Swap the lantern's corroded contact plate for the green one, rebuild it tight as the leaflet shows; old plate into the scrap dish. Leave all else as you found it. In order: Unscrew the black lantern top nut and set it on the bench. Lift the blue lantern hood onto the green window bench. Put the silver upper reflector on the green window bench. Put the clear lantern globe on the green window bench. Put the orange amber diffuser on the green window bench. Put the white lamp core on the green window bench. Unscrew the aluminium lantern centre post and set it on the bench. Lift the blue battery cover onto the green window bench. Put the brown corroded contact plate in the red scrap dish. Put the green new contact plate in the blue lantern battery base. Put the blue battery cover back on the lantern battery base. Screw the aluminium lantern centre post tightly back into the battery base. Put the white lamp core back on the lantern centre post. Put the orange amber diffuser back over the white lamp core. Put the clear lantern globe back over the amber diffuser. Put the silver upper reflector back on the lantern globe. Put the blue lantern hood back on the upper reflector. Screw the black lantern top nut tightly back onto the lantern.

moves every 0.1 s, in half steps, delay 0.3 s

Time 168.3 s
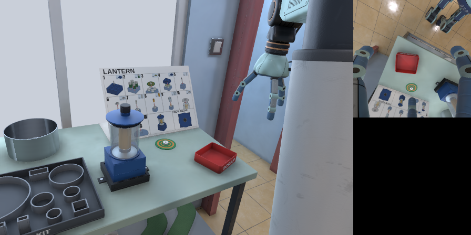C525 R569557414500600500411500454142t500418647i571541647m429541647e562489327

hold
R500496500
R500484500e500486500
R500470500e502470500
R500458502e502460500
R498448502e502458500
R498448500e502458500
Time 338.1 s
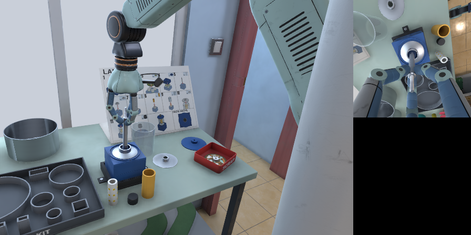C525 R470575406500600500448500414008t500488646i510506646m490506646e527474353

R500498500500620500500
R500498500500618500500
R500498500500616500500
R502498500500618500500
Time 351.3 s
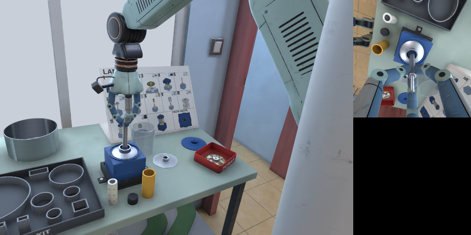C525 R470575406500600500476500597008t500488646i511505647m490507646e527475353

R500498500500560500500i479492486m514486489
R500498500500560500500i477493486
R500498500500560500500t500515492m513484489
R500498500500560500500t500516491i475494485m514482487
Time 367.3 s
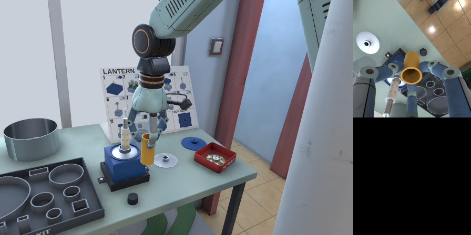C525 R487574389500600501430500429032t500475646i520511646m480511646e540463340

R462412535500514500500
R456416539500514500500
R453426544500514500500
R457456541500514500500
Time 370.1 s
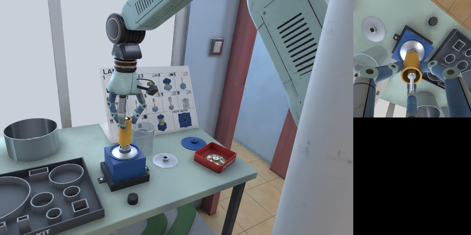C525 R469578406500600500414500448032t500475646i520511646m480511646e526476354

hold
Ri491493496
hold
R500502500t500506498i493495498m508495497
Rt500502499i497499499m503498499
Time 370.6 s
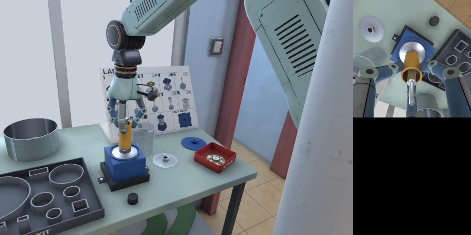C525 R469580406500600500414500448032t500475646i520512646m480511646e525476354

Rt500499500i500501500m499500500
Rt500497500i502502500m497501500
Rt500495500i504503500m496502500
hold
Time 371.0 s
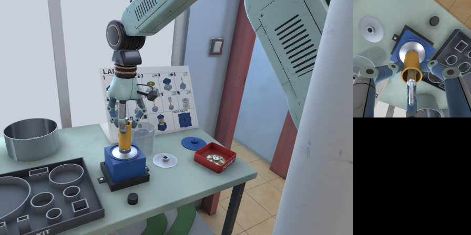C525 R469580406500600500414500448033t500474646i521512646m479511647e525476354

Rt500499500i504502500m496503500
Rt500500501
R500496500t500495500i506503500m494504500
R500482500t500482500i516509500m484510500
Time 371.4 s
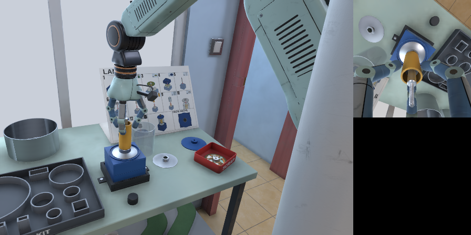C525 R469580406500600500414500448042t500469646i525515646m475513647e525476354

R500464500t500473500i524514500m477514500
R500440500
R500422500
R500416502
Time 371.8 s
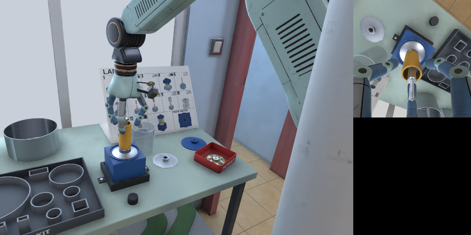C525 R469576406500600500414500448074t500454647i538522647m462522647e526475353

R501420508
R507446529
R514478555
R519516574
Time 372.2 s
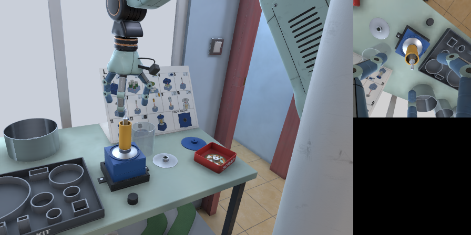C525 R470558407500600500414500448100t500442647i550529647m450529647e530471350

R522546582
R524564582502502500500
R521570576502502500500
R518576568
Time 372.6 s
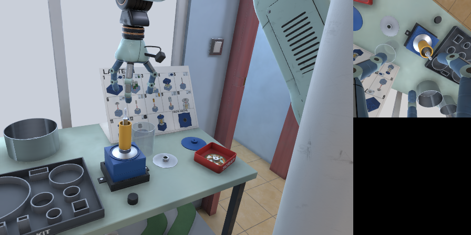C525 R473560421500600499414500448100t500442647i550529647m450529647e529477358

R518584564
R516586554502502500500
R513584543
R507568525
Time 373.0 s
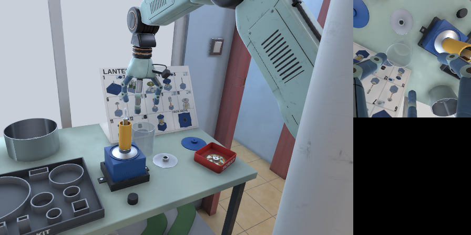C525 R478576437500600499414500449100t500442647i550529647m450529647e526488370

R503546510
R502524502
hold
R500500500
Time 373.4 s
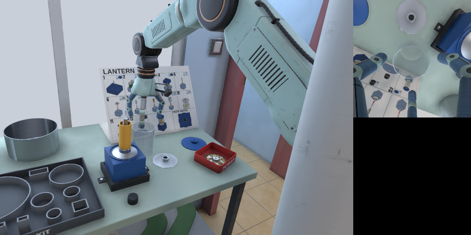C525 R480592443500600500414500450100t500442647i550529647m450529647e524496376

hold
R498502500
R500512500
R500524500
R500534500
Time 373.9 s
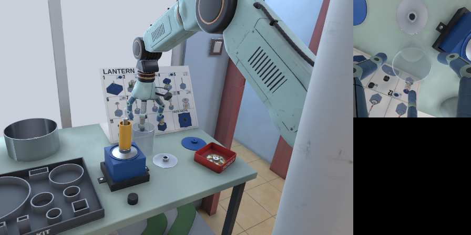C525 R480592443500600500414500450100t500442647i550529647m450529647e524496377

R500536500t500507500i496497500m504497500
R500530500
R500518500i496497500m504497500
Rt500501500i495498500m505498500
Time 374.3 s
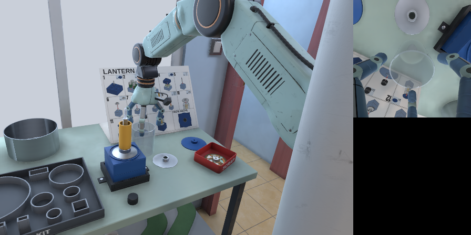C525 R480599443500600500414500450098t500443647i550529647m451529647e523499378

R500502500i495498500m505498500
Rt500504500i495498500m505498500
Ri496497500m504497500
Rt500505500i500499500m500499500
